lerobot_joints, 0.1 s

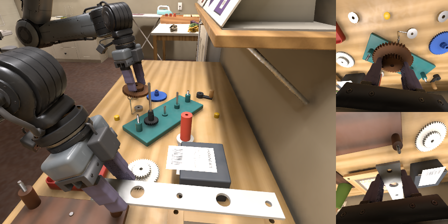R joints -34 3 -2 134 -1 -76 5, 326 -240 134, 42 0 -91, 0 100 0, 42. L joints -32 1 -9 138 -31 -94 19, 262 146 148, 20 -7 -98, 33 94 0, 45. Torso joints 786. Base. Camera 422 -420 409, -8 84 -54, 100 9 0
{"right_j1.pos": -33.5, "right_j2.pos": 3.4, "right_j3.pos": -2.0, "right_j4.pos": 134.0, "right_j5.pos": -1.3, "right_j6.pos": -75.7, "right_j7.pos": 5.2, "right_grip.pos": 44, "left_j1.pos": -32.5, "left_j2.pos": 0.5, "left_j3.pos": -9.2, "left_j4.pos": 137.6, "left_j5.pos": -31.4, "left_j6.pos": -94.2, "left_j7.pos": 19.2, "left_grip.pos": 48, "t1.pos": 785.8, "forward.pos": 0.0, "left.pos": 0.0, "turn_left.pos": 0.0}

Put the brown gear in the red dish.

{"right_j1.pos": -33.7, "right_j2.pos": 3.3, "right_j3.pos": -1.8, "right_j4.pos": 134.2, "right_j5.pos": -1.4, "right_j6.pos": -75.4, "right_j7.pos": 5.0, "right_grip.pos": 34, "left_j1.pos": -31.8, "left_j2.pos": 8.1, "left_j3.pos": -20.4, "left_j4.pos": 137.2, "left_j5.pos": -35.4, "left_j6.pos": -95.3, "left_j7.pos": 29.7, "left_grip.pos": 38, "t1.pos": 785.0, "forward.pos": -0.1, "left.pos": 0.0, "turn_left.pos": 0.0}
